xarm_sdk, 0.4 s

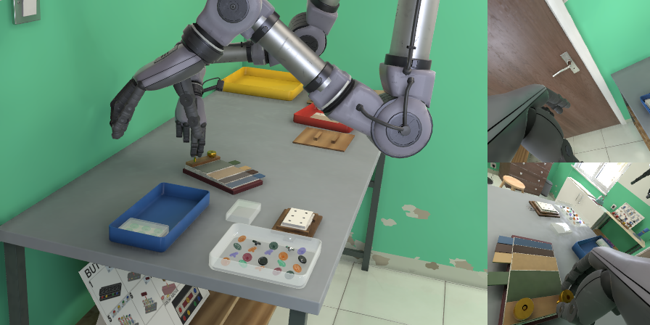R 389 -331 64, 0 0 -100, -14 99 0, 18, tips 15 29 124, 22 61 125, 5 62 125, -12 43 56, -28 40 51. L 415 290 318, 0 0 -100, -100 0 0, 96, tips 15 12 123, 26 -105 124, 5 -106 125, -16 -106 122, -40 -102 103. Base. Camera 308 1234 626, -3 -94 -35, -100 0 6
right.set_servo_cartesian([388.9, -331.4, 64.2, -179.9, -0.1, -171.7])
right.set_gripper_position(155)
right.move_thumb(15.2, 28.6, 124.2)
right.move_index(21.7, 60.6, 125.0)
right.move_middle(5.0, 61.5, 125.5)
right.move_ring(-11.8, 43.0, 55.6)
right.move_little(-27.8, 40.5, 50.8)
left.set_servo_cartesian([415.0, 289.5, 317.7, 180.0, 0.0, -89.9])
left.set_gripper_position(850)
left.move_thumb(15.0, 12.0, 123.1)
left.move_index(25.9, -105.4, 124.4)
left.move_middle(5.0, -106.2, 125.3)
left.move_ring(-16.1, -106.3, 121.7)
left.move_little(-39.7, -102.0, 103.2)
base.move(0.0, 0.0, 0.0)

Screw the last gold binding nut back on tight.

right.set_servo_cartesian([389.4, -332.0, 59.4, -179.8, -0.1, -171.7])
right.set_gripper_position(22)
right.move_thumb(16.6, 40.9, 121.0)
right.move_index(21.6, 55.2, 123.2)
right.move_middle(5.0, 54.6, 122.6)
right.move_ring(-11.6, 42.7, 55.8)
right.move_little(-27.6, 40.6, 50.7)
left.set_servo_cartesian([415.0, 289.4, 317.7, 180.0, 0.0, -89.9])
base.move(-0.2, -0.2, 0.0)
